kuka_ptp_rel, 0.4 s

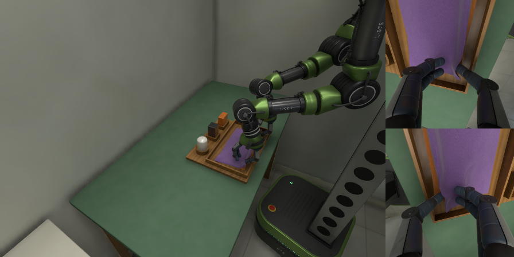R joints -60 21 57 20 -97 45, 304 205 833, 21 5 -98, 95 24 22, 20, tips 0 -20 146, 12 17 147, -12 18 147. L joints 43 -17 100 -13 -108 -30, 255 394 833, 21 5 -98, -95 -24 -22, 21, tips 0 21 146, 12 -17 147, -12 -18 147. Torso joints 771. Base. Camera -51 936 1467, 59 -52 -61, -69 -72 -5

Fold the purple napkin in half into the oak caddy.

R: PTP_REL {A1 -0.17, A2 -0.75, A3 3.35, A4 -1.13, A5 -1.65, A6 1.01}
R: GRIP(36.4)
R: SET_middle({middle_x 0.0, middle_y 1.0, middle_z -0.2})
L: PTP_REL {A1 0.02, A2 -0.67, A3 2.62, A4 0.50, A5 -0.62, A6 -0.21}
L: GRIP(36.4)
